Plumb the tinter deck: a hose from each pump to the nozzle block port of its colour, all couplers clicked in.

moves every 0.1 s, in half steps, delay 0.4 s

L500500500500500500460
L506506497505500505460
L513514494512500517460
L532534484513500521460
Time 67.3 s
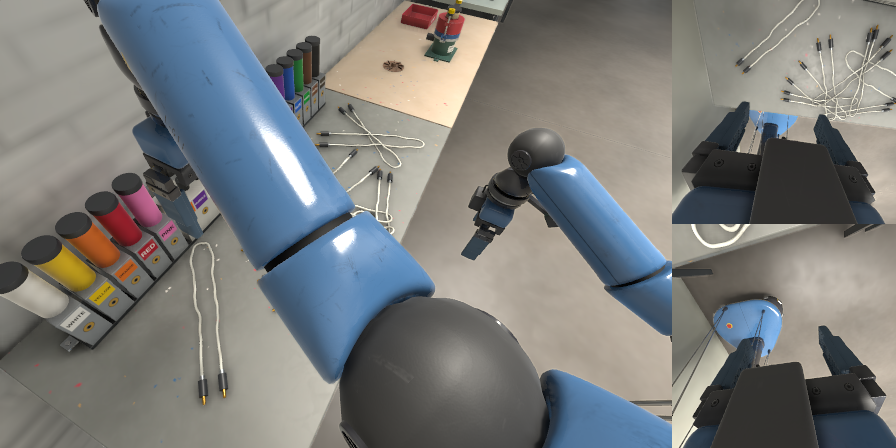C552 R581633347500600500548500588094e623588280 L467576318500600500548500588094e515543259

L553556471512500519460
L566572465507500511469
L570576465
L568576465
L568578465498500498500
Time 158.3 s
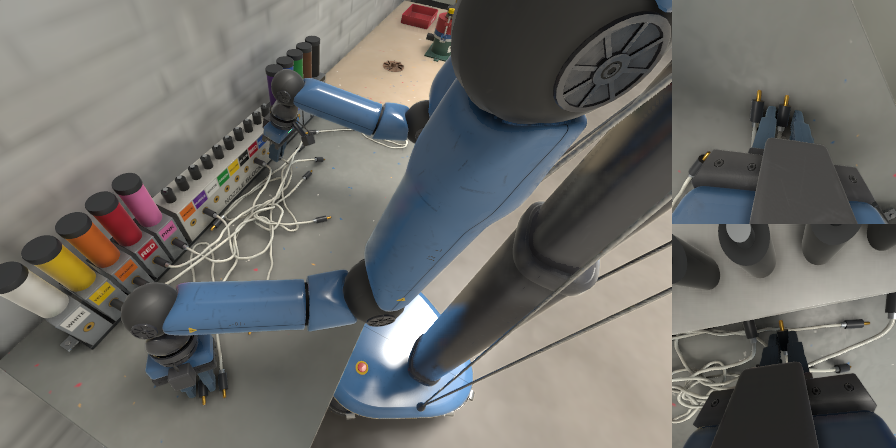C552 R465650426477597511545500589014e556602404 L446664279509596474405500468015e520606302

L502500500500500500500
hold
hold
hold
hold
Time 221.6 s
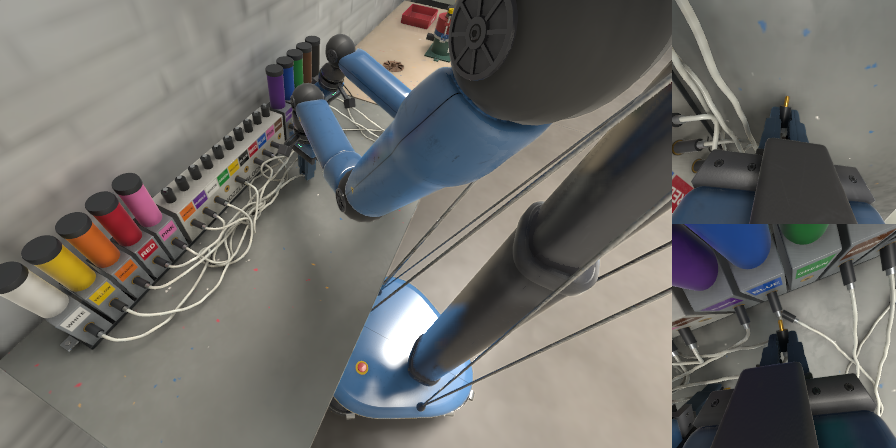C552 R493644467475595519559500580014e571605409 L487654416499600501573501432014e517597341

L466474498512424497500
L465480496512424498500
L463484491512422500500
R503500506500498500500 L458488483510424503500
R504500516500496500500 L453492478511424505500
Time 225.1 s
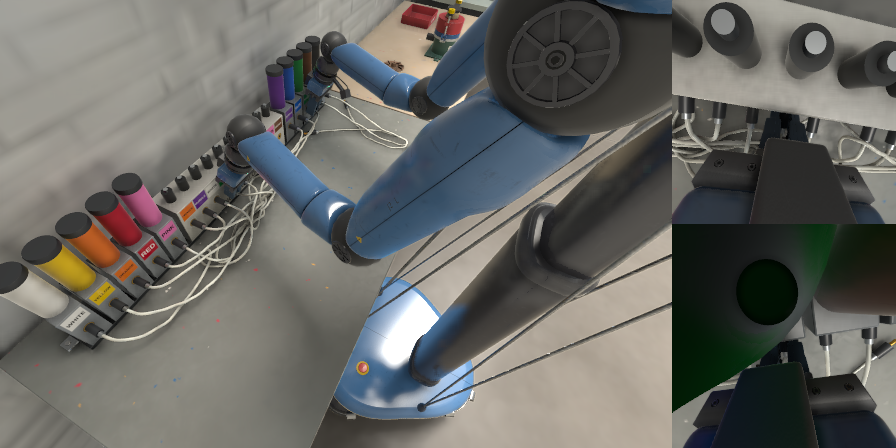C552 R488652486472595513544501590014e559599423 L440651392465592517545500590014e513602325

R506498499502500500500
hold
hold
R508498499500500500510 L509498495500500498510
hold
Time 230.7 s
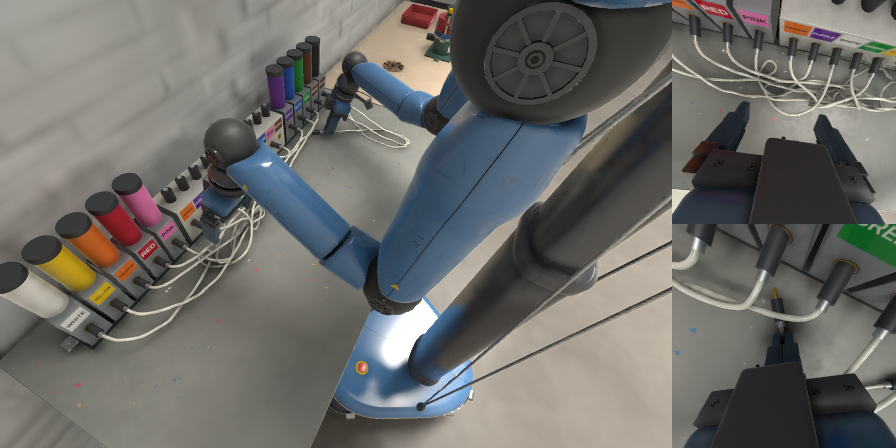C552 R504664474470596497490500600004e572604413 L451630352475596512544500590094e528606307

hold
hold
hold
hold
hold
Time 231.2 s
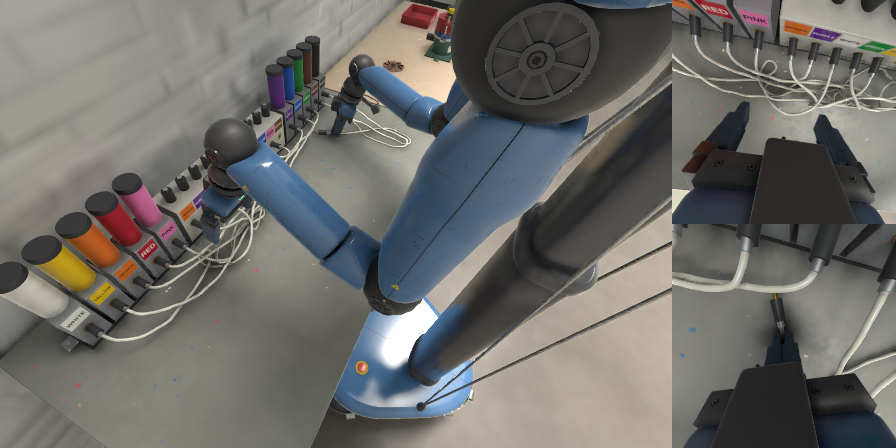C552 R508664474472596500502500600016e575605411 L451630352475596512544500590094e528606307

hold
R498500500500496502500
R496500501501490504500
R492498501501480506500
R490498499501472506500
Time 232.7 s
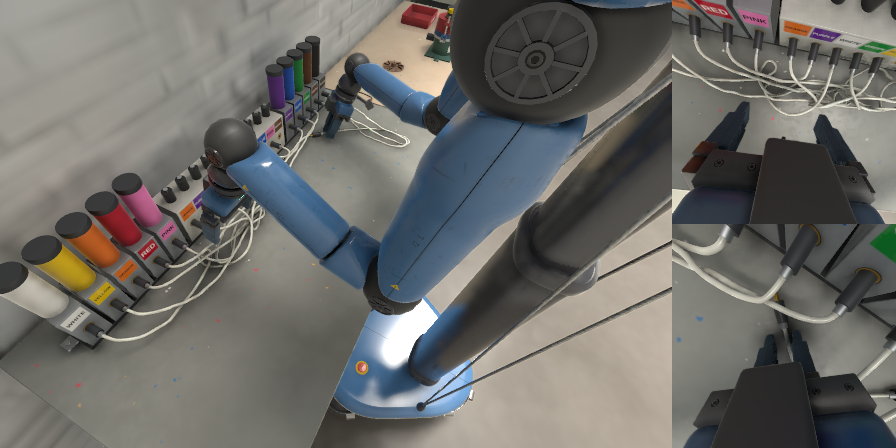C552 R502664473467594490471500596024e571604416 L451630352475596512544500590094e528606307

R481498496500502502500
R475500493499504504500
R473500491498510502500
R475500491500514500500
R481500492500512500500
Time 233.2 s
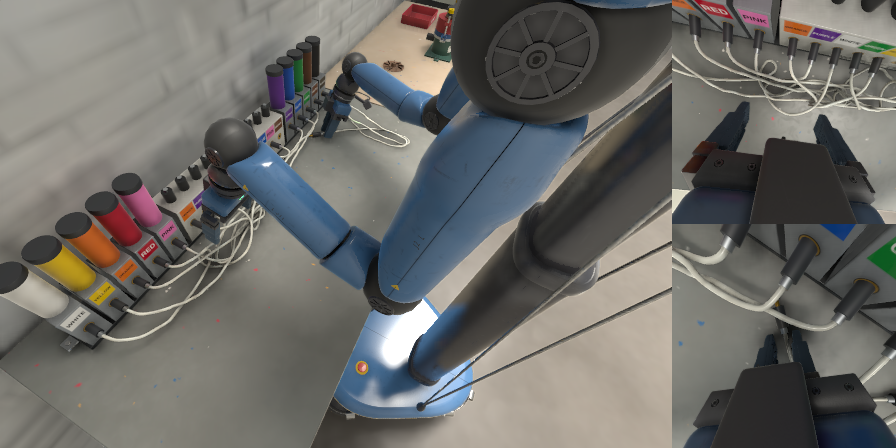C552 R500664472466594490472500596024e570604416 L451630352475596512544500590094e528606307

R489500495500508500500
R496500497
hold
hold
R498500498500498500475
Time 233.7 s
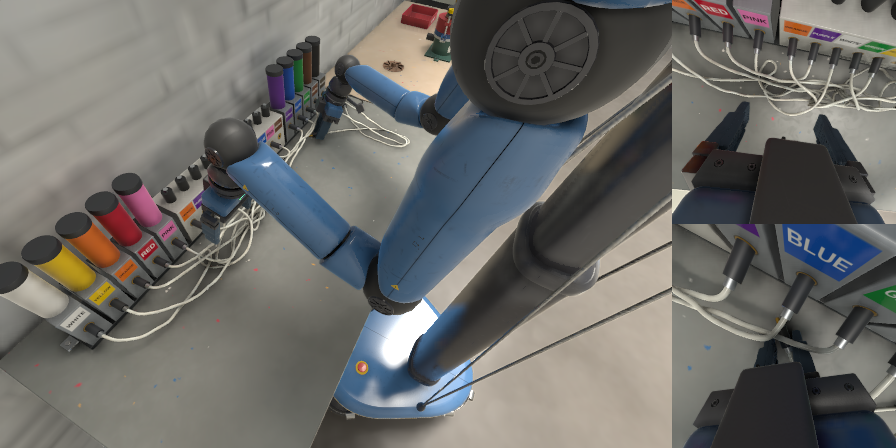C552 R494664471465593493482500598024e569603416 L451630352475596512544500590094e528606307

hold
hold
hold
hold
hold
hold
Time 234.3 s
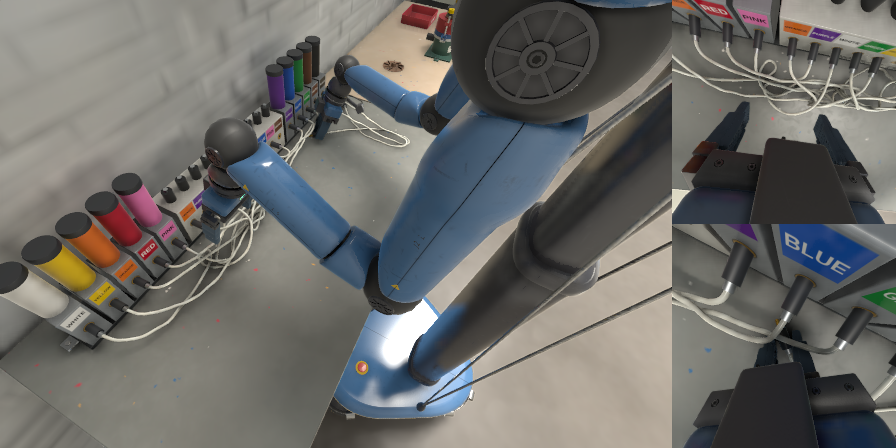C552 R494664470465593493482500598016e568603416 L451630352475596512544500590094e528606307

hold
R513498492500502500500
R528492482
R542472466500508500500
R545450456500514500500
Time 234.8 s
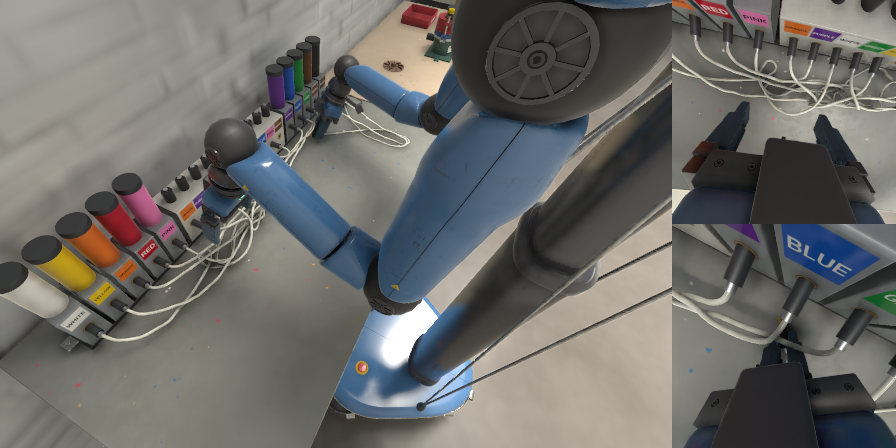C552 R494664470465593493481500598013e568603416 L451630352475596512544500590094e528606307

R524432453500520500500
R496420454500526500500
R470422453500532500500
R450436452500538500500
R435458448498544500500
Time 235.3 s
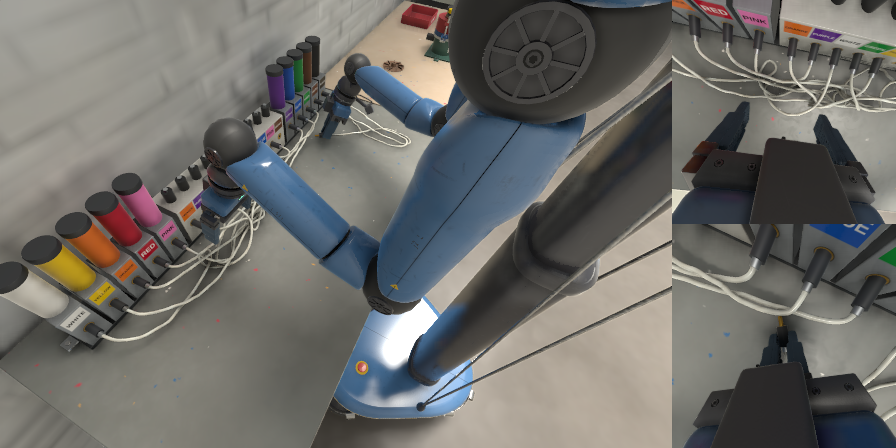C552 R502656462464593496489500599013e578606405 L451630352475596512544500590094e528606307

R427482447498546500500
R424512455500542502500
R427534467500534502500
R448546486498520502500
R468548504
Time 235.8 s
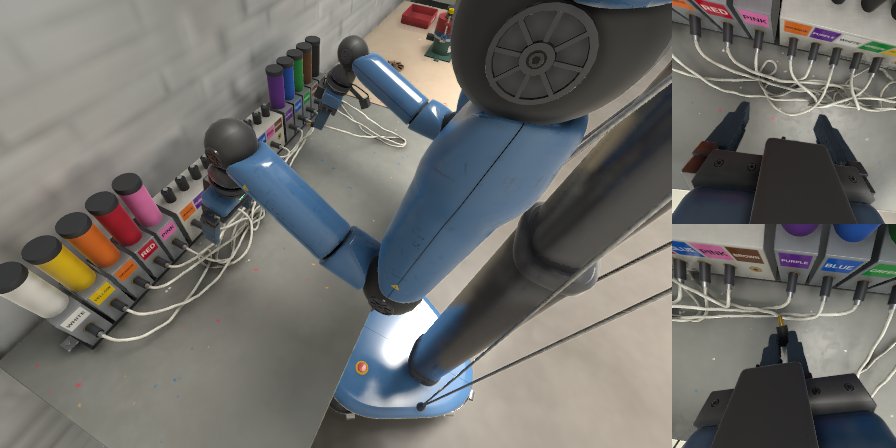C552 R490639449465593509525500597013e575606403 L451630352475596512544500590094e528606307

R485534508
R495514507500500500500
R500504502
hold
hold
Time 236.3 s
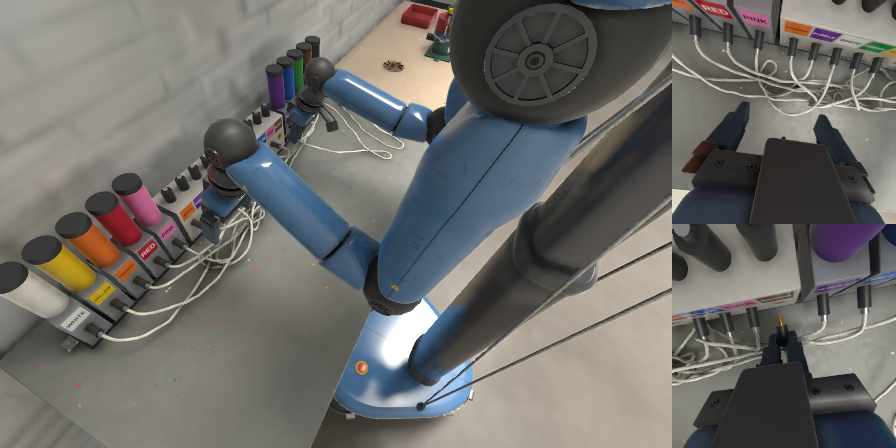C552 R476650444468593516545500590013e568605405 L451631352475596512544500590094e528606307

hold
R493498505
R485498510500500502500
R483498510
R483498510
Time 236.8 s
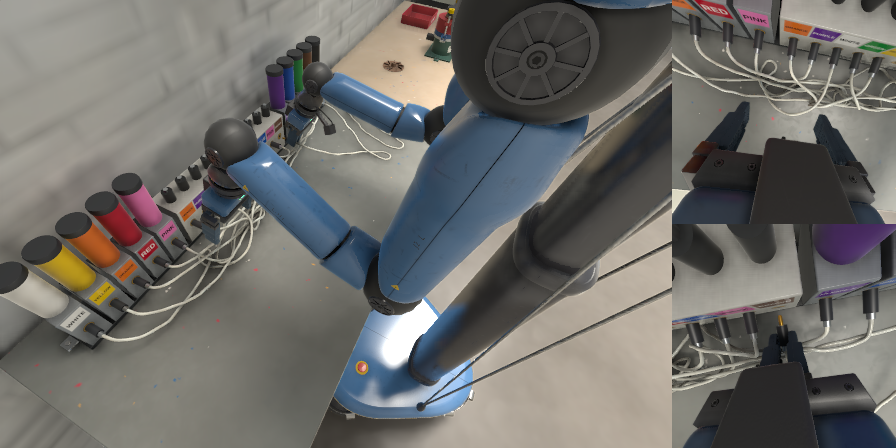C552 R475650444467593516545500590013e568605405 L451630352475596512544500590094e528606307

R479498511
R473498513502500504500
R462500519505500507500
R451500526506500513500
R447500529
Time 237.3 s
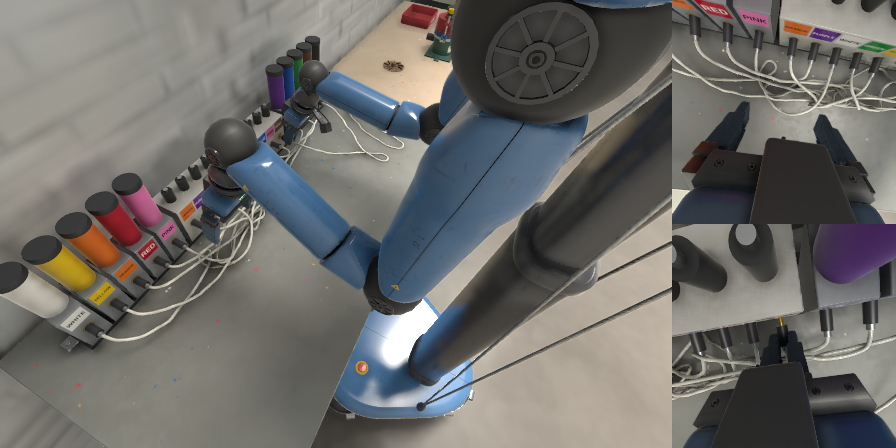C552 R472650446467593516544500590013e564604407 L451630352475596512544500590094e528606307

R457502524
R485502510502500504500
R506502499500500500500
R513502492500500498500
R517502490
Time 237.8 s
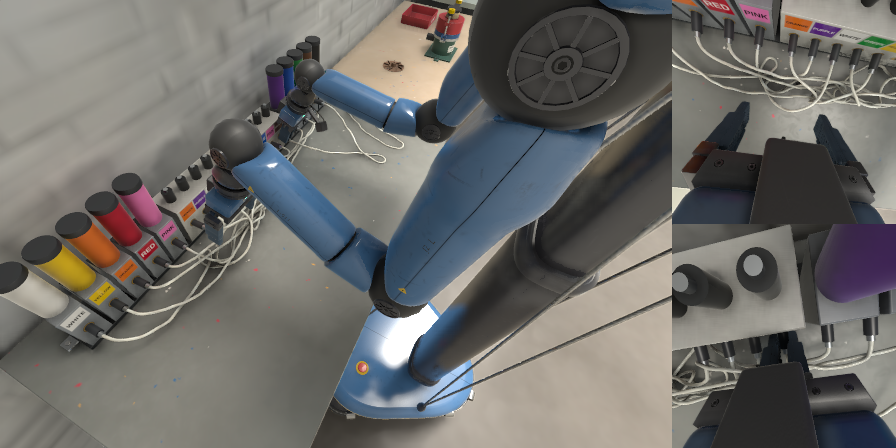C552 R469650448466592517544500590014e561603408 L453630351475596512544500590094e528606306

R517502490500500498500
hold
hold
hold
R517502492497500494510
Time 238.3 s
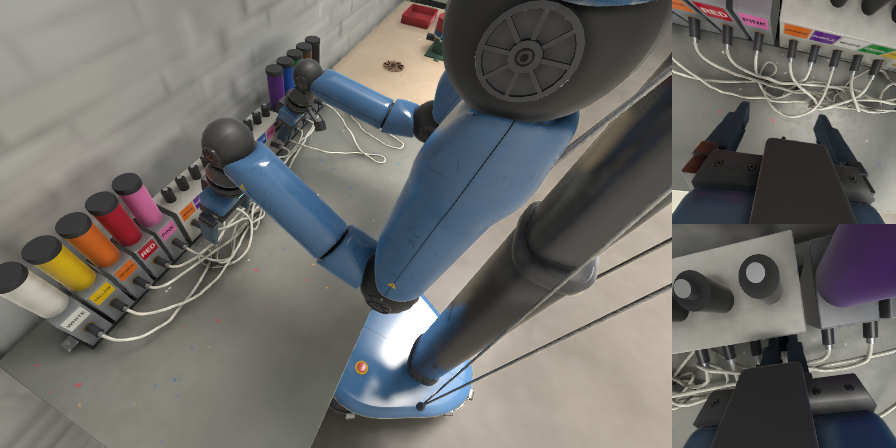C552 R469650448465592517544500590013e563604407 L450631352475596512544500590094e528606307

hold
hold
hold
R509498495
hold
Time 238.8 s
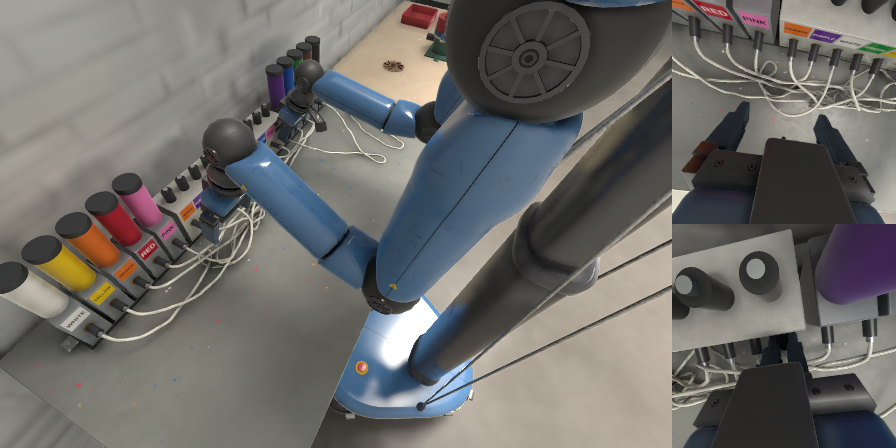C552 R469650448465592518545500590013e564604407 L450631352475596512544500590094e528606307

R498498500
R504484498
R512468500
R529452523500506500500
R545446551498514498500
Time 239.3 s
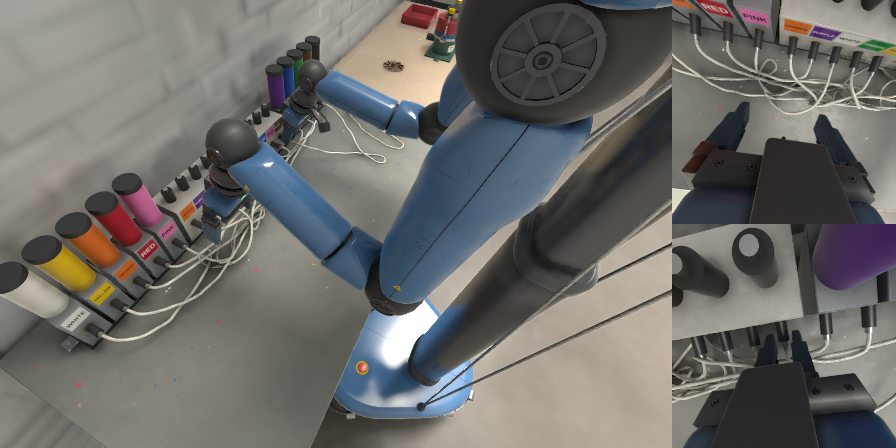C552 R472650447467593517545500590023e564604407 L451630352475596512544500590094e528606307

R552460576498520496500
R550480592498524496500
R549492601498524496500
R549498599499522496500
R550498596499522496500
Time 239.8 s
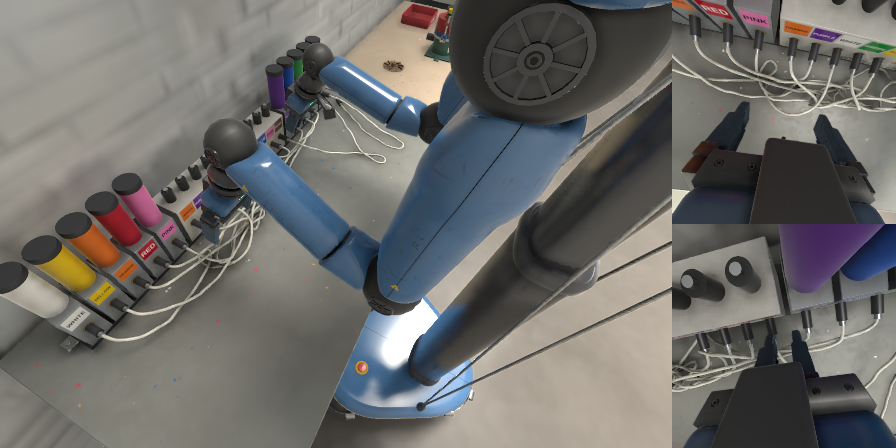C552 R478639454469593518551500586023e566604409 L451630352475596512544500590094e528606307

R551498598498522498500
R553498598498522498500
R552500596500522498500
R549510597499524496500
R546520595498524496500
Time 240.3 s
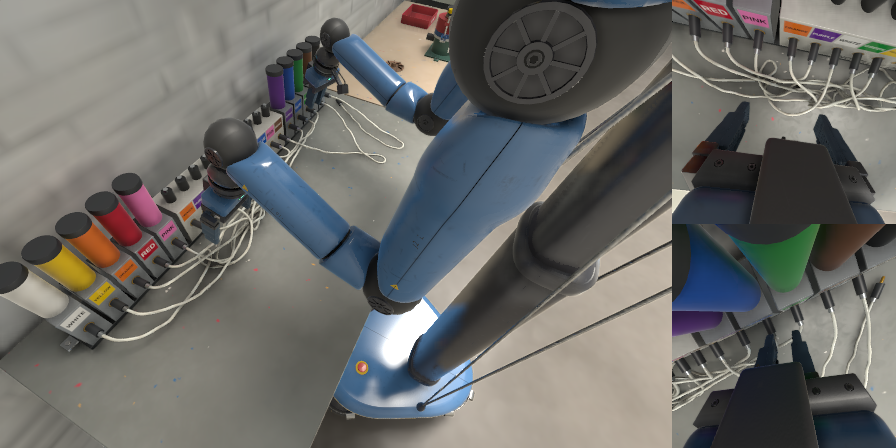C552 R492638481476595522568500573023e564602418 L451631352475596512544500590094e528606307

R541536588498524498500
R536550580498524498500
R530540565498520498500
R522522548500514498500
R512510529
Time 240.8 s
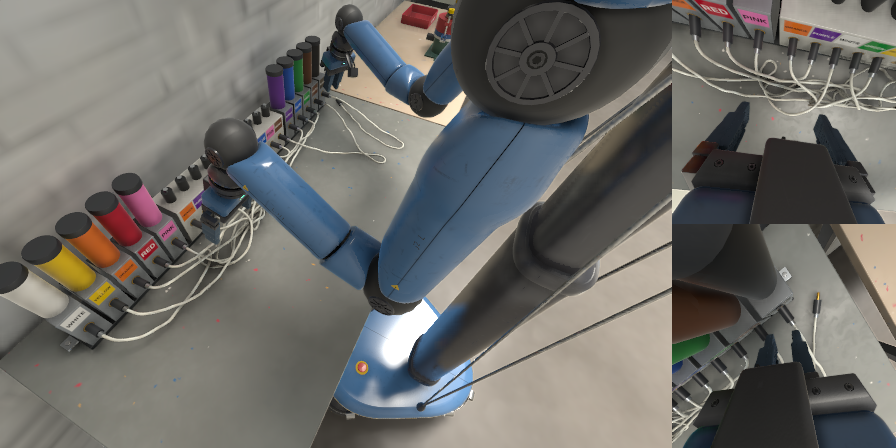C552 R506641508483596524583501556023e562597431 L451630352475596512544500590094e528606307

R506502513500504500500
hold
hold
hold
hold
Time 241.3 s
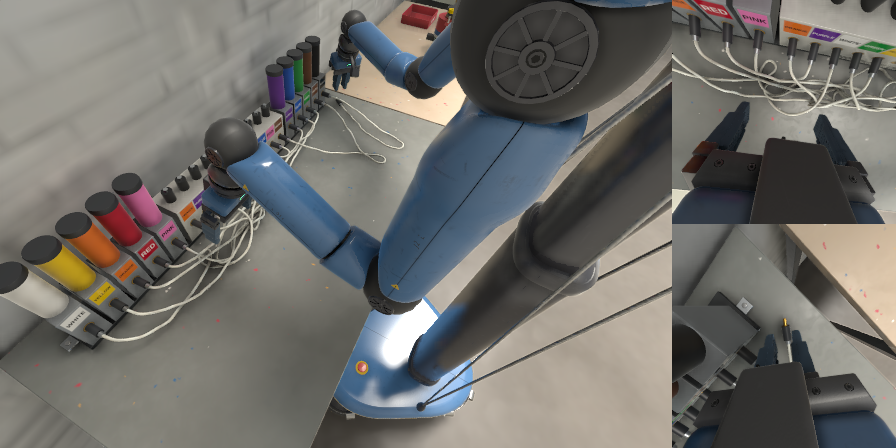C552 R512649522488596524589500545023e560593439 L451630352475596512544500590094e528606307

R500510498504500501500
R501524494
R503544490506502503500
R503558492508504503500
R501554494506502501500
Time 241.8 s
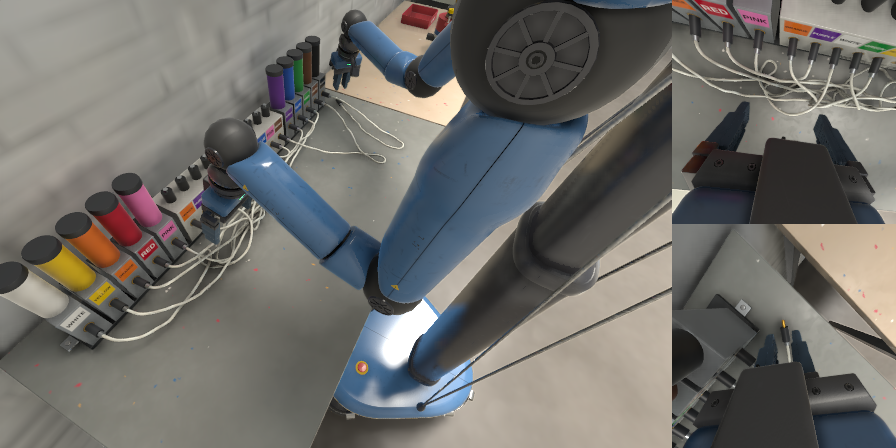C552 R512650522487596526590500544023e561594438 L451630352475596512544500590094e528606307

R500540498
R500524500
R500510500
hold
R502500500500500500477
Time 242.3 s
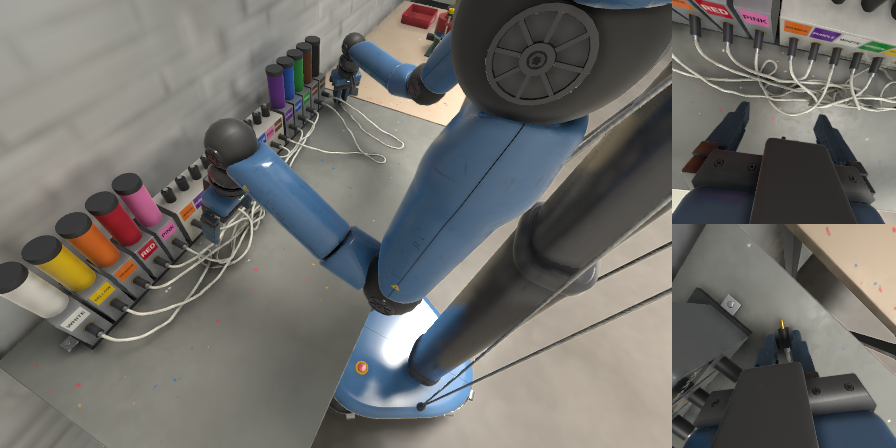C552 R512663520486594530590500543023e562595435 L451630352475596512544500590094e528606307

hold
hold
hold
hold
hold
hold
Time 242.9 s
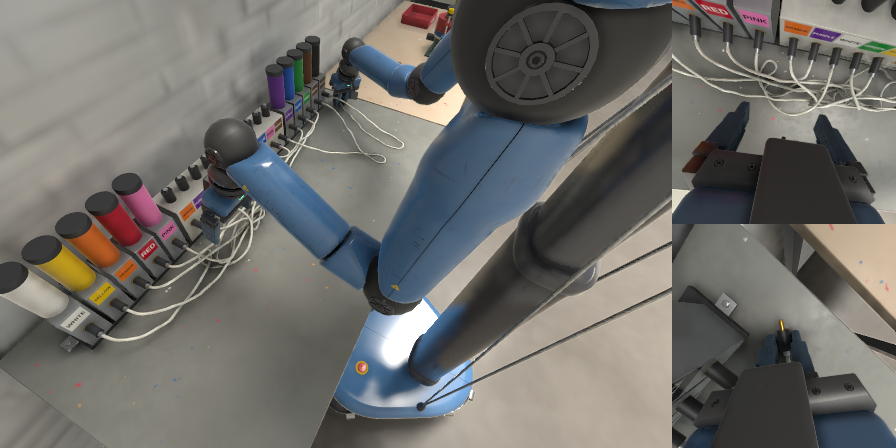C552 R512664520486594530590500543015e562595435 L451630352475596512544500590094e528606307

hold
R502484500
R504466498498498500500
R506440497496494499500
R508418497496492497500
R504408487496490497500
R499414474494488497500
R484438450496484499500
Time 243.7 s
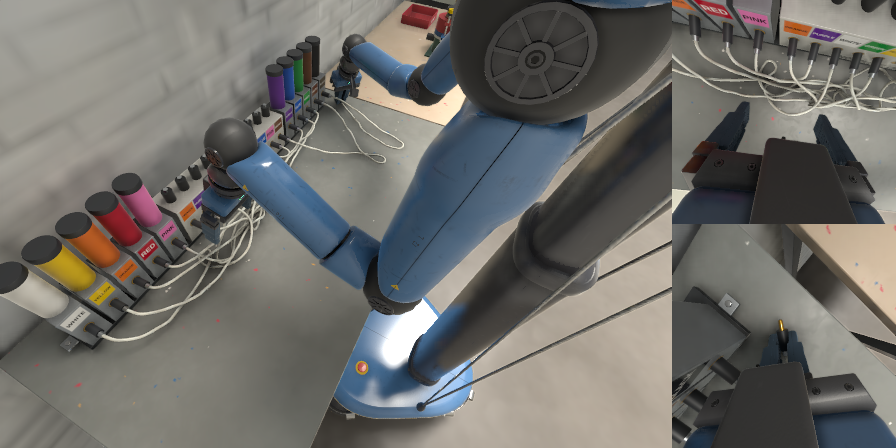C552 R513659520486595529590500544014e563596435 L451631352475596512544500590094e528606307

R467464428498482498500
R459486414498480498500
R456496411498480500500
R456500411498482500500
R457502413500482500500
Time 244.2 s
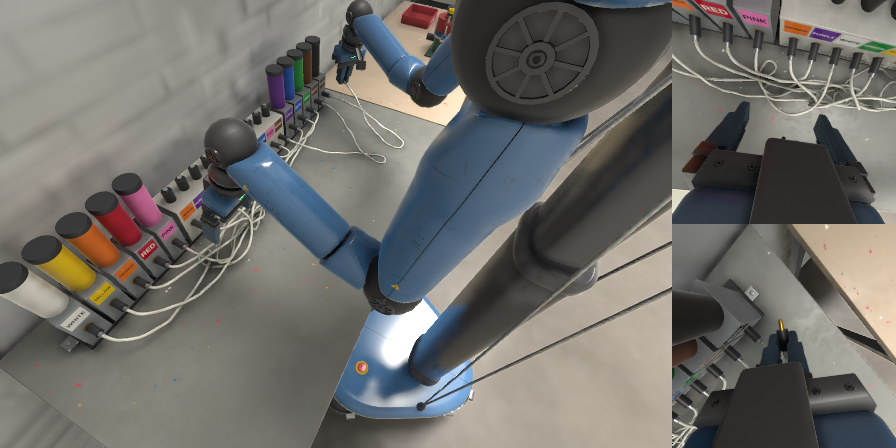C552 R512638512485596524584500554014e563598431 L451630352475596512544500590094e528606307

R457502415500480500500
R459500414498480500500
R457500413498482500500
R457500413500482500500
R457500413500484500500
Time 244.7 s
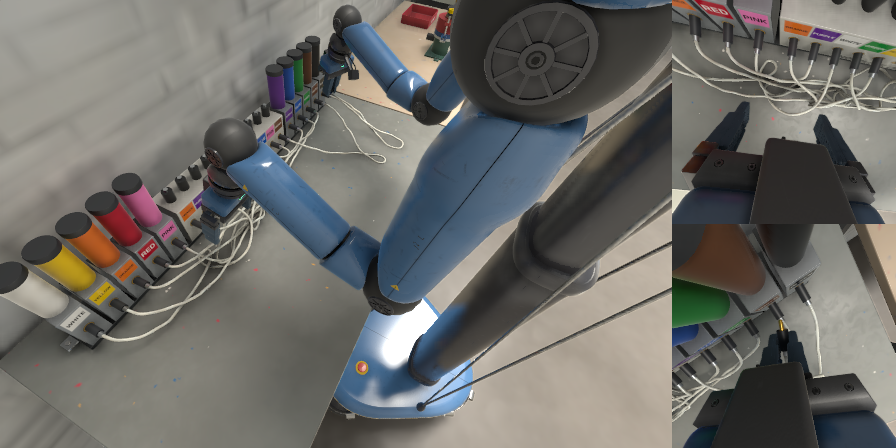C552 R500637488482596521573499569014e564602419 L451630352475596512544500590094e528606307

R457500413498486500500
R457500415498486502500
R457500415498488502500
R455500415498492500500
R455500415500492500500
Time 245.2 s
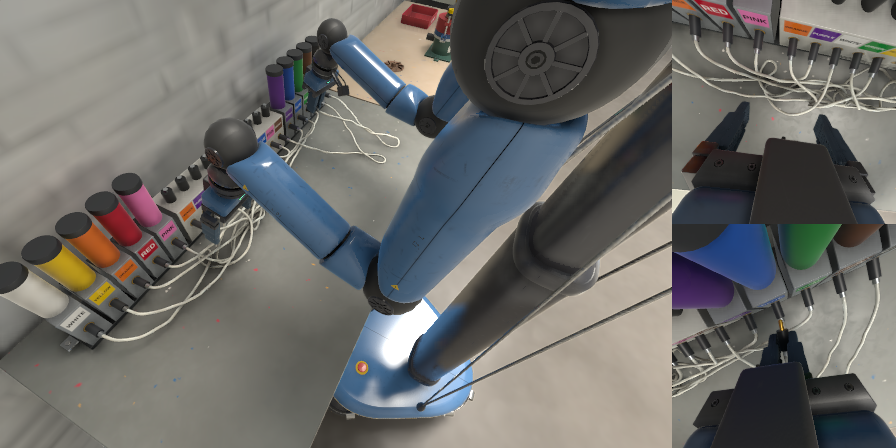C552 R488637463479596518560499580014e564603411 L451630352475596512544500590094e528606307

R455500415500494500500
R455500415498494500500
R455500415498494500500
R455500415500494500500
R455502415500494500500
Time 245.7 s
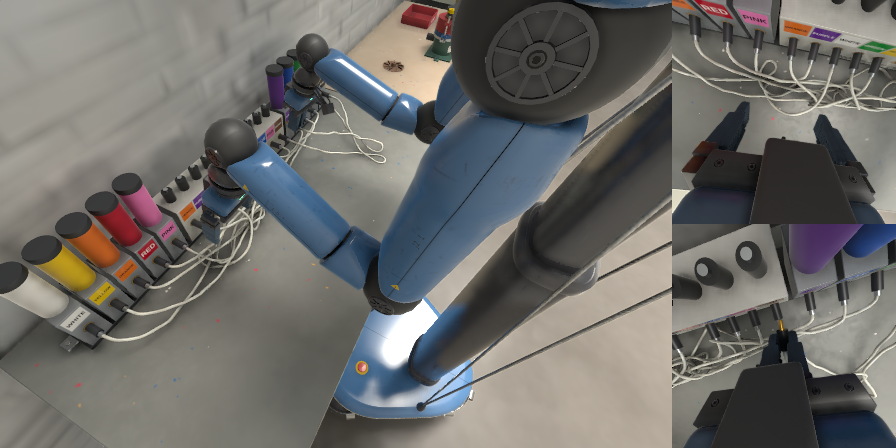C552 R476638440477596515552499585014e561603405 L451630352475596512544500590094e528606307

R453504417498494500500
R454516421498494500500
R457532433498494500500
R471550463
R485558494500498502500
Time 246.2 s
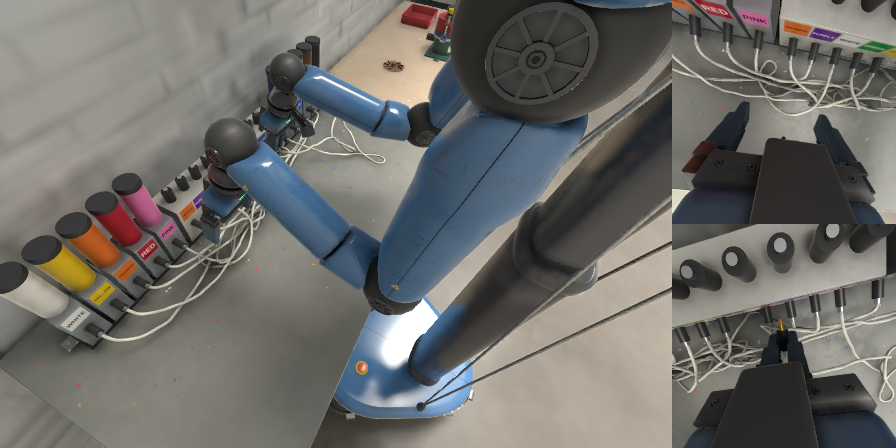C552 R463638416476596514548499588014e553601400 L451630352475596512544500590094e528606307

R497542510
R504522516
R505508511
R505502505
hold
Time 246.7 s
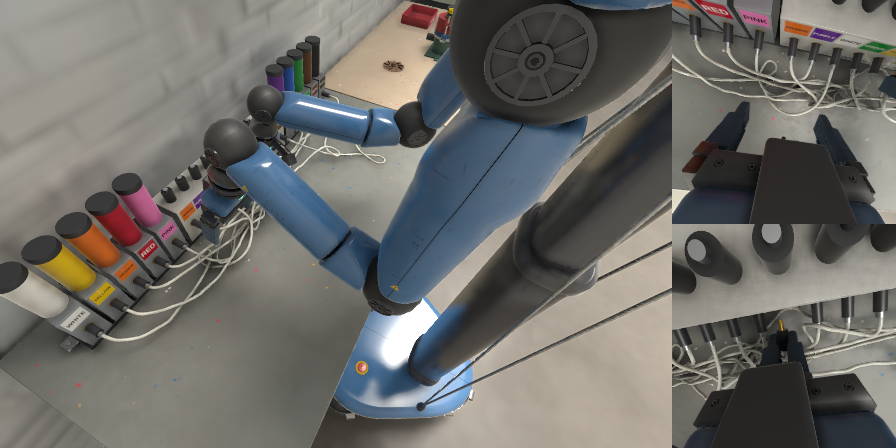C552 R455650405476596513544499590014e549599398 L451631352475596512544500590094e528606307

R500500502
hold
hold
R494498503
R487496508
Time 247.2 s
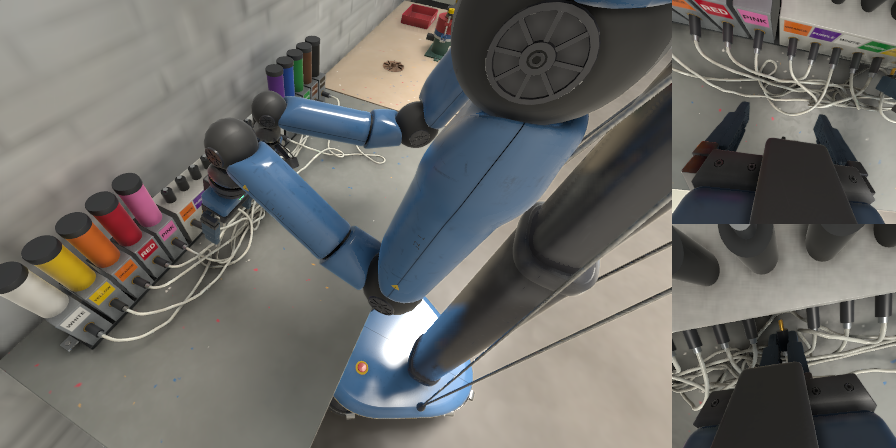C552 R456651407475596513544500590014e550600399 L451630352475596512544500590094e528606307

R483496508498500500500
R481500508
R479500511
R473500513502500504500
R462500519505500507500
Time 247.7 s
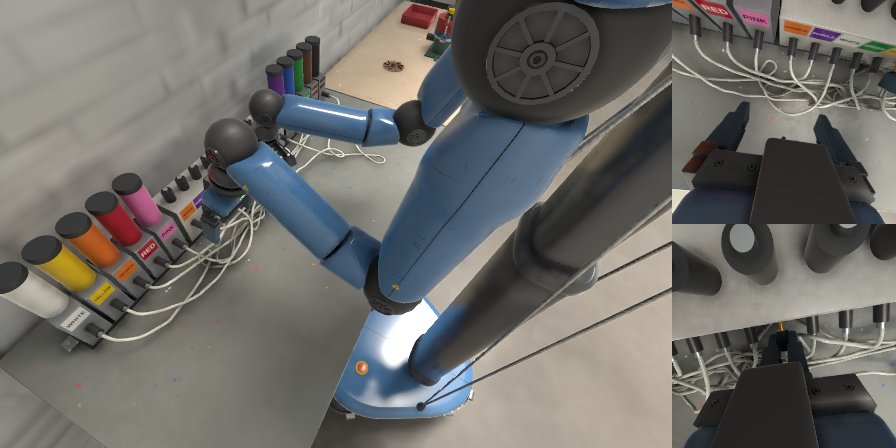C552 R453651409475596512544500590014e548599399 L451630352475596512544500590094e528606307

R451502524505500511500
R453502524
R458502521
R475500513503502508500
R494498503500502502500
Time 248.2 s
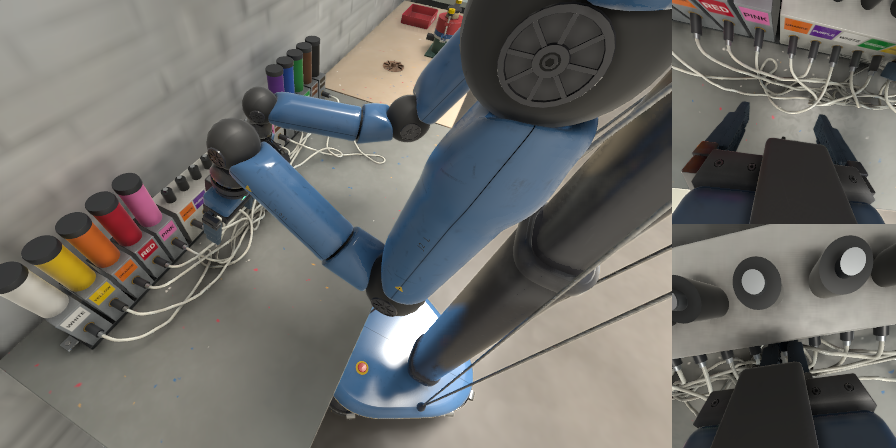C552 R450651410475596513544500590014e543596400 L452630351475596512544500590094e528606307

R504498498
R507498495500500502500
R508498497
hold
hold
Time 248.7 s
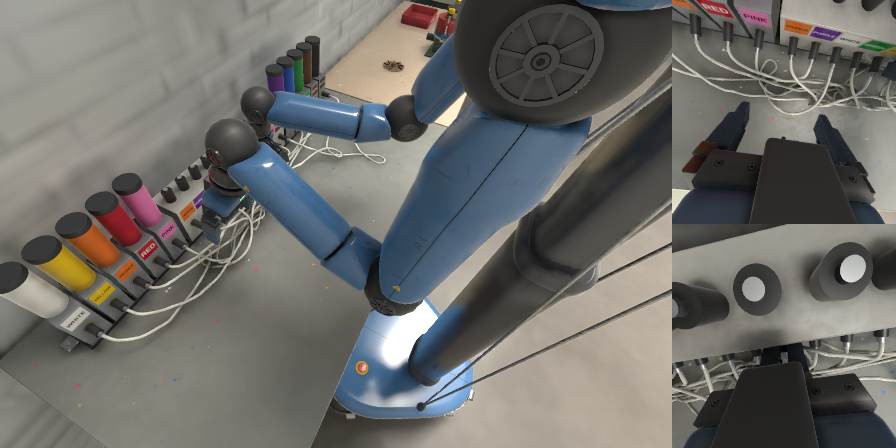C552 R450651410476596512545500589014e545597400 L450631352475596512544500590094e528606307

hold
R507498495500500498510
hold
hold
hold
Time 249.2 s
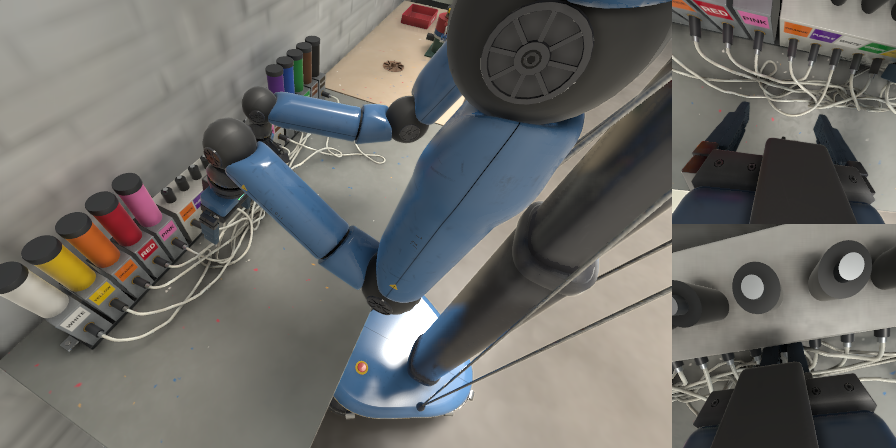C552 R450651410475596512544500590014e545598400 L450631352475596512544500590094e528606307

hold
hold
R500498500
R504484499
R512468500
R536452512
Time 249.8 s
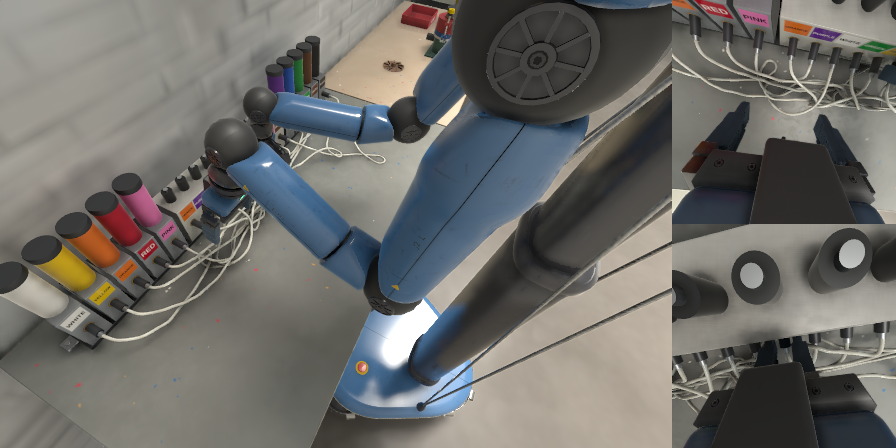C552 R451651409475596512544500590024e545598400 L451630352475596512544500590094e528606307

R560446529
R576456545
R584468556500500500540
R586474560500500500540
R586476562500500500540
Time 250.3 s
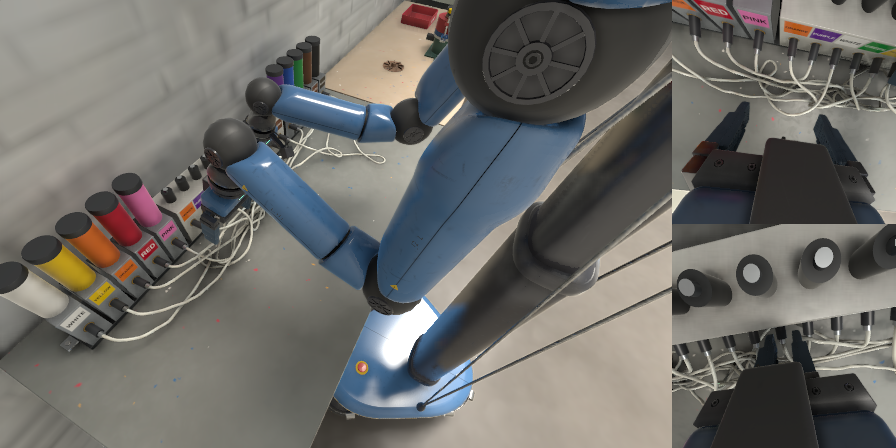C552 R456643411475596512544500590024e551600400 L451631352475596512544500590094e528606307

R586476560500502498540
R582476556502502498540
R564482546502500500540
R546488532500500500540
R527494519500500498530
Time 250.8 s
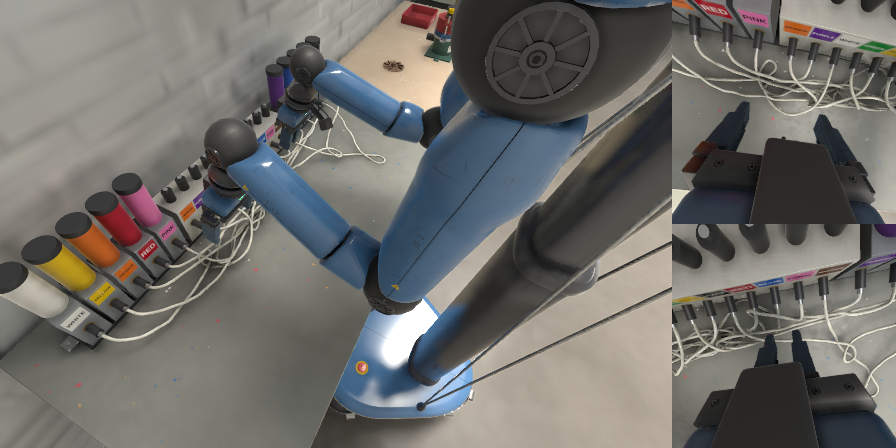C552 R479634427475596512544501590028e569605402 L451630352475596512544500590094e528606307

R511496509
hold
hold
R500500500
hold
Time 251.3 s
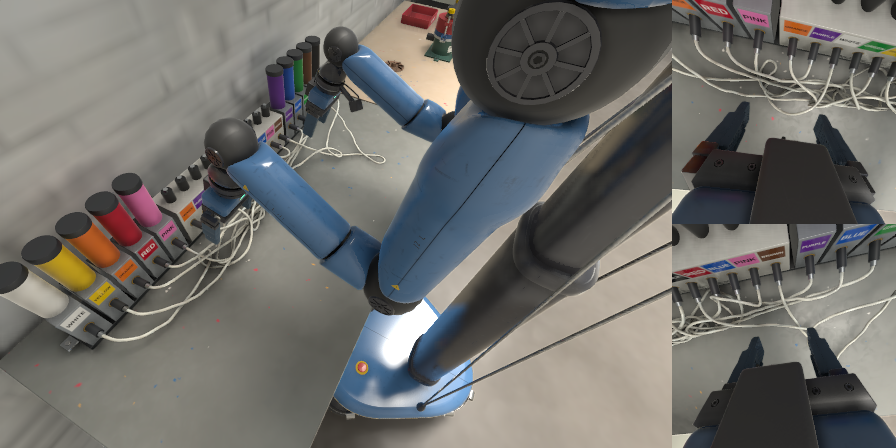C552 R493630436475596512544500590077e575606402 L451630352475596512544500590094e528606307

hold
hold
hold
hold
hold
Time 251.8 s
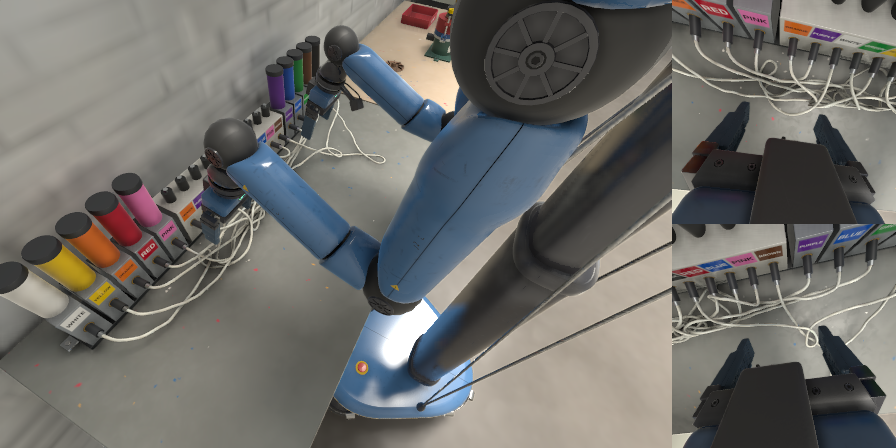C552 R493630436476596512545500590094e575606402 L451630352475596512544500590094e528606307

hold
hold
hold
hold
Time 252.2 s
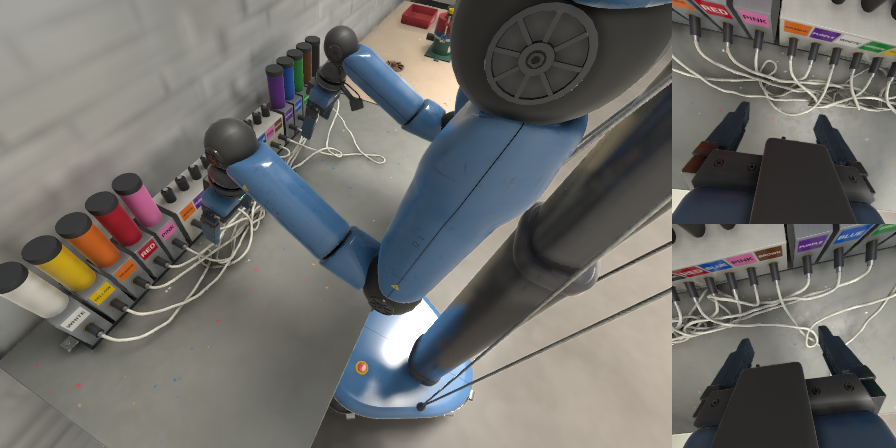C552 R493630436476596512545500590094e575606402 L451630352475596512544500590094e528606307

R500500500
done
